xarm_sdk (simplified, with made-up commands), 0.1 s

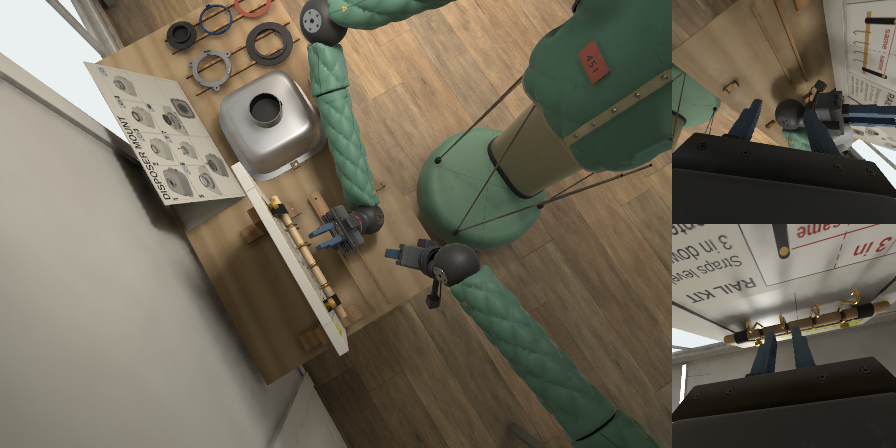R 747 -59 235, 71 0 71, 0 100 0, 22. L 595 75 207, 24 -33 -91, 68 -62 40, 60. Base. Camera 768 76 1261, -7 -14 -99, -86 52 -1
right.set_servo_cartesian([746.9, -58.6, 234.5, -0.3, 45.0, -0.3])
right.set_gripper_position(172)
left.set_servo_cartesian([595.4, 74.9, 206.9, 156.3, 4.5, 45.7])
left.set_gripper_position(466)
base.move(0.0, 0.0, 0.0)

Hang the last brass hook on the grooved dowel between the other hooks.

right.set_servo_cartesian([721.4, -62.7, 225.7, -0.2, 44.9, -0.3])
right.set_gripper_position(466)
left.set_servo_cartesian([595.3, 74.9, 207.0, 156.3, 4.4, 45.6])
